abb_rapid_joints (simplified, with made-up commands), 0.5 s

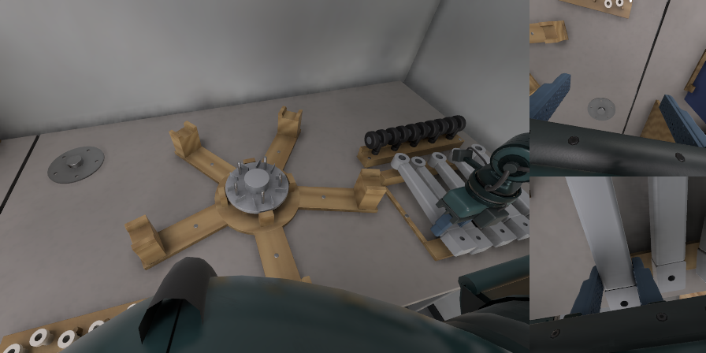R joints 97 106 -118 121 -103 72 17, 260 -463 56, 0 0 -100, 1 -100 0, 35. L joints -10 129 26 93 129 -99 18, 386 388 424, 0 0 -100, 0 100 0, 110. Torso joints 402. Base. Head -15 49. Camera 105 -20 527, 63 -17 -76, -26 -97 0
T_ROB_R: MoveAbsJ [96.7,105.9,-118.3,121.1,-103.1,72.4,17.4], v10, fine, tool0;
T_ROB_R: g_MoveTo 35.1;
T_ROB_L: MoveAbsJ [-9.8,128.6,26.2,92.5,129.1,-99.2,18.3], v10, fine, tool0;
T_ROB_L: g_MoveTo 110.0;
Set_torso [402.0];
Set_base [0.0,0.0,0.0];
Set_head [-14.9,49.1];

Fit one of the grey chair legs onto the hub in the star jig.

T_ROB_R: MoveAbsJ [101.7,95.4,-108.7,126.7,-95.1,84.9,25.9], v300, fine, tool0;
T_ROB_R: g_MoveTo 23.5;
T_ROB_L: MoveAbsJ [-9.7,128.5,26.2,92.6,129.0,-99.2,18.3], v10, fine, tool0;
Set_base [-0.3,0.1,0.0];
Set_head [-14.8,48.9];
